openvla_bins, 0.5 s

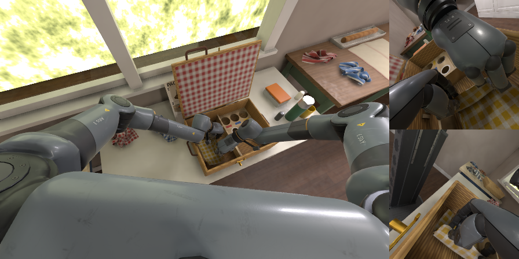R 154 130 796, -4 47 88, -93 31 -21, 0, tips 17 42 122, 24 57 125, 6 56 123, -14 43 57. L 114 47 842, -9 50 86, -92 30 -26, 0, tips 18 -42 121, 24 -58 125, 6 -57 124, -14 -43 57. Base. Head 6 63. Camera 1602, 0 -46 -89

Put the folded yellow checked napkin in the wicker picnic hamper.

140 130 143 128 128 128 0 128 128 128 128 128 128 128 128 128 128 128 128 140 131 144 128 128 128 0 128 128 128 128 128 128 128 128 128 128 128 128 128 128 128 128 128
